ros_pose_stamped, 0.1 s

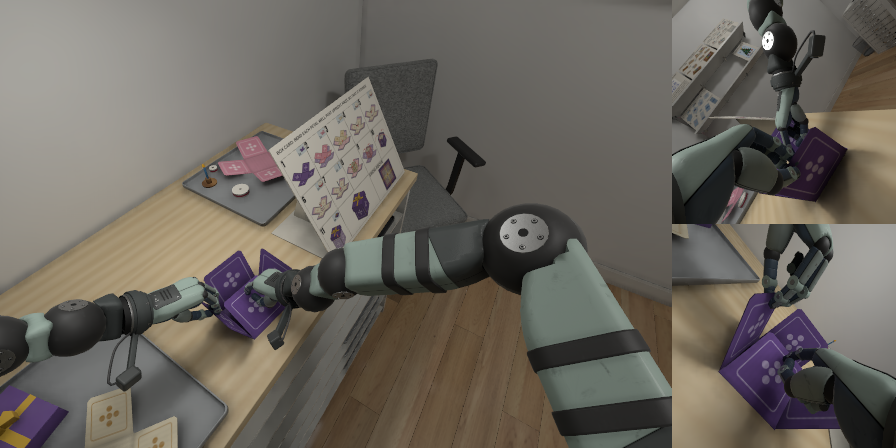R 450 186 30, 7 12 -99, 52 84 14, 0, tips 28 66 79, 25 92 102, 5 34 54, -8 31 49. L 394 271 86, 30 -20 -93, -68 64 -36, 0, tips 12 -33 104, 20 -44 105, 4 -41 105, -8 -36 47. Base. Camera 134 13 610, 69 8 -72, 12 -99 0
right_pose: {position: {x: 0.4497, y: 0.1862, z: 0.0302}, orientation: {x: 0.274, y: 0.959, z: 0.068, w: 0.019}}
right_gripper: {position: 0.0000}
right_thumb: {thumb_x: 0.0276, thumb_y: 0.0656, thumb_z: 0.0790}
right_index: {index_x: 0.0245, index_y: 0.0918, index_z: 0.1019}
right_middle: {middle_x: 0.0047, middle_y: 0.0341, middle_z: 0.0538}
right_ring: {ring_x: -0.0080, ring_y: 0.0313, ring_z: 0.0495}
left_pose: {position: {x: 0.3944, y: 0.2708, z: 0.0859}, orientation: {x: -0.397, y: 0.899, z: -0.155, w: 0.100}}
left_gripper: {position: 0.0000}
left_thumb: {thumb_x: 0.0124, thumb_y: -0.0325, thumb_z: 0.1037}
left_index: {index_x: 0.0199, index_y: -0.0436, index_z: 0.1047}
left_middle: {middle_x: 0.0045, middle_y: -0.0406, middle_z: 0.1047}
left_ring: {ring_x: -0.0083, ring_y: -0.0360, ring_z: 0.0466}
base: {forward: 0.0000, left: 0.0000, turn_left: 0.000}

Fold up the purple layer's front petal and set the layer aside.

right_pose: {position: {x: 0.4506, y: 0.1881, z: 0.0164}, orientation: {x: 0.274, y: 0.959, z: 0.068, w: 0.020}}
right_thumb: {thumb_x: 0.0272, thumb_y: 0.0653, thumb_z: 0.0789}
right_index: {index_x: 0.0245, index_y: 0.0913, index_z: 0.1023}
right_middle: {middle_x: 0.0046, middle_y: 0.0332, middle_z: 0.0538}
right_ring: {ring_x: -0.0079, ring_y: 0.0317, ring_z: 0.0500}
left_pose: {position: {x: 0.3943, y: 0.2708, z: 0.0859}, orientation: {x: -0.397, y: 0.899, z: -0.155, w: 0.100}}
left_gripper: {position: 0.0001}
left_thumb: {thumb_x: 0.0116, thumb_y: -0.0408, thumb_z: 0.1006}
left_index: {index_x: 0.0184, index_y: -0.0403, index_z: 0.1030}
left_middle: {middle_x: 0.0048, middle_y: -0.0372, middle_z: 0.1026}
left_ring: {ring_x: -0.0082, ring_y: -0.0360, ring_z: 0.0465}
